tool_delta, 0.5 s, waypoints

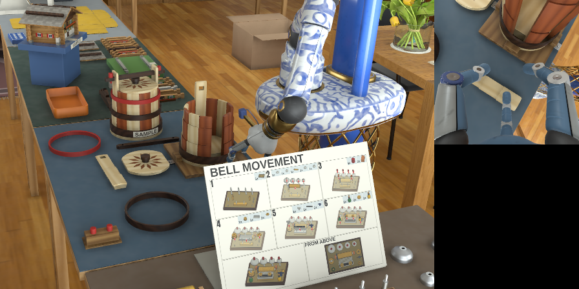R 107 812 1555, -45 80 41, 84 22 49, 67, tips 0 -41 146, 35 20 147, -37 22 147. Base. Camera 899, 2 44 90, 100 -4 0

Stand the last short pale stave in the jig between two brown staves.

R450493500490434457501t500499500i501500500m501499500 B500500500
